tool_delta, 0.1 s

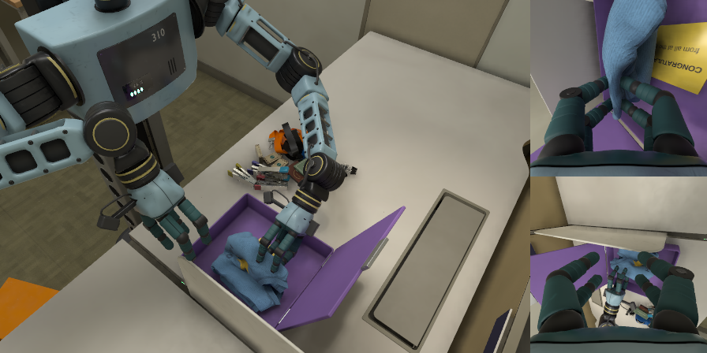R -134 552 323, 37 89 -28, -69 46 55, 49, tips 19 -33 131, 19 33 131, -19 32 131, -19 -33 131. L 10 730 375, -51 58 -63, 36 81 45, 5, tips 19 8 127, 19 -14 131, -19 -11 130, -19 8 128. Base. Camera 1563, 0 77 64, 100 0 0

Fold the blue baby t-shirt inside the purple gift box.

R500500500500500500501t500500500i500500500m500500500r500500500 L500500500501500500495t500478487i500540470m500538471r500466473 B500500500
